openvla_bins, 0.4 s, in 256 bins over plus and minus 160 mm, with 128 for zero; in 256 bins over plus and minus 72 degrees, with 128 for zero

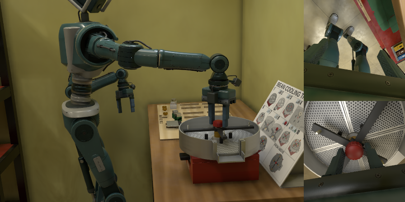R 234 74 1202, 5 97 23, 69 14 -71, 45. L -145 54 1947, 12 99 1, 65 -7 -75, 110. Base. Camera 549, -5 -97 -24

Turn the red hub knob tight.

128 128 128 124 47 108 60 128 128 128 128 128 128 255 128 128 128
